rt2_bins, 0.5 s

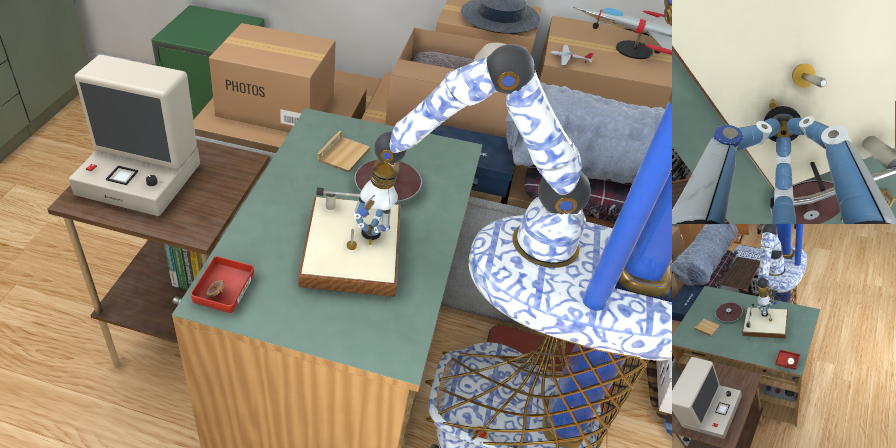R 484 49 921, 10 3 -99, 76 -64 5, 10, tips 0 -14 146, 12 6 146, -11 6 146. Base. Camera 227 1250 2070, 21 -70 -68, -95 -31 3

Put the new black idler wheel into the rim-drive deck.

0 128 128 125 128 128 128 255 128 129 127 126 128 127 129 128 127 128 128 128
